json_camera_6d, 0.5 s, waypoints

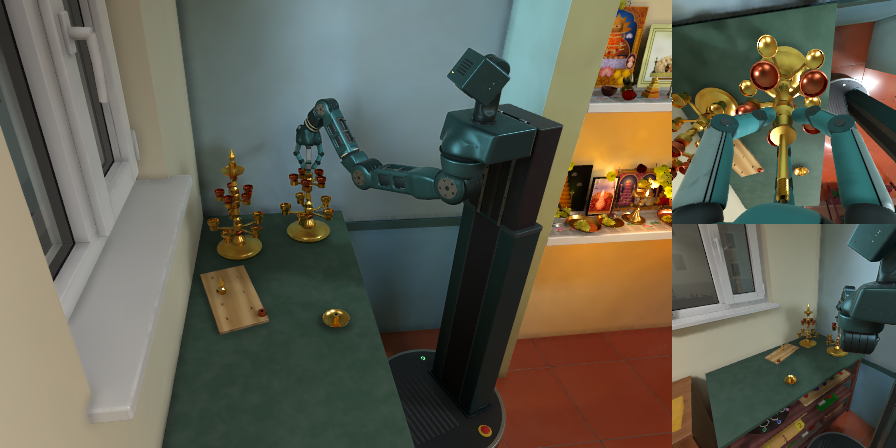R -100 -211 1770, -3 86 51, 88 27 -39, 23, tips 0 -21 153, 17 10 152, -17 10 153. Base. Camera 1019, 3 -86 -51
{"arm": {"position": [-0.100, -0.211, 1.770], "rotation": [0.476, -0.440, 0.762, 0.879, 0.269, -0.394], "gripper": 0.023, "thumb": [0.000, -0.021, 0.153], "index": [0.017, 0.010, 0.152], "middle": [-0.017, 0.010, 0.153]}, "base": [0.000, 0.000, 0.000]}

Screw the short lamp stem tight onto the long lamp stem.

{"arm": {"position": [-0.100, -0.210, 1.771], "rotation": [0.416, -0.457, 0.786, 0.909, 0.238, -0.342], "gripper": 0.032, "thumb": [0.000, -0.025, 0.153], "index": [0.020, 0.012, 0.152], "middle": [-0.022, 0.013, 0.153]}, "base": [0.000, 0.000, 0.000]}
